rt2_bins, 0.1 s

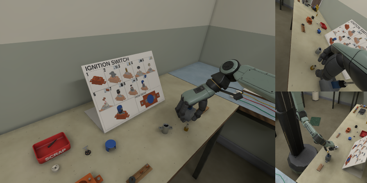R 546 -79 66, 0 0 -100, 62 79 0, 30, tips 19 31 148, 30 82 150, 8 80 150, -13 49 79. Base. Camera 320 458 508, 63 -58 -52, -65 -76 7

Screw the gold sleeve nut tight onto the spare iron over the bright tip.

0 128 128 128 128 128 128 189 128 128 128 128 128 128 128 128 128 128 128 128 128 128 128
